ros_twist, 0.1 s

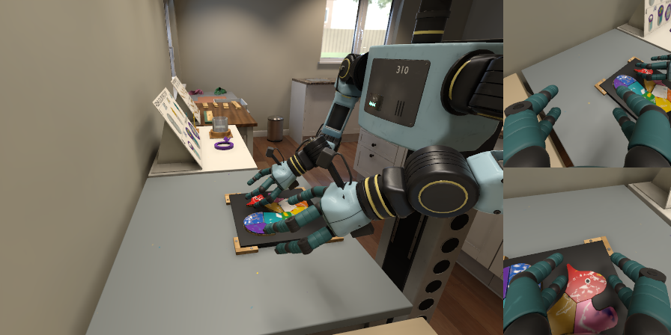R 448 -62 42, 77 -18 -61, -23 -97 0, 65, tips 19 -41 131, 19 41 131, -19 41 131, -19 -40 131. L 447 245 157, 63 -53 -57, -64 -76 0, 80, tips 19 48 131, 19 -48 131, -19 -48 131, -19 48 131. Base. Camera 579 593 422, -17 -90 -41, -98 18 1

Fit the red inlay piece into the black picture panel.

right_twist: {linear: {x: 0.000, y: 0.006, z: 0.055}, angular: {x: 0.00, y: 0.00, z: 0.00}}
right_gripper: {position: 0.081}
right_thumb: {thumb_x: 0.000, thumb_y: -0.108, thumb_z: 0.000}
right_index: {index_x: 0.000, index_y: 0.106, index_z: 0.000}
right_middle: {middle_x: 0.000, middle_y: 0.110, middle_z: -0.001}
right_ring: {ring_x: 0.000, ring_y: -0.098, ring_z: 0.000}
left_twist: {linear: {x: 0.000, y: 0.000, z: 0.000}, angular: {x: 0.00, y: 0.00, z: 0.00}}
left_gripper: {position: 0.080}
left_thumb: {thumb_x: 0.000, thumb_y: 0.000, thumb_z: 0.000}
left_index: {index_x: 0.000, index_y: 0.000, index_z: 0.000}
left_middle: {middle_x: 0.000, middle_y: 0.000, middle_z: 0.000}
left_ring: {ring_x: 0.000, ring_y: 0.000, ring_z: 0.000}
cmd_vel: {linear: {x: 0.000, y: 0.000}, angular: {z: 0.00}}
